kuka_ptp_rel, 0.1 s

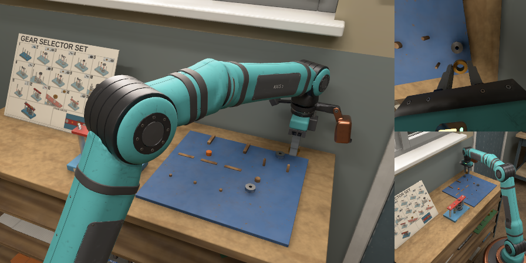R joints 43 22 79 0 78 64, 660 -558 56, -1 0 -100, 96 -29 -1, 32. Base. Camera -205 -327 619, 85 6 -52, 9 -100 3

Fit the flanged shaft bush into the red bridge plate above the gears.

PTP_REL {A1 -1.16, A2 -2.06, A3 2.25, A4 0.00, A5 -0.19, A6 1.16}
GRIP(22.4)
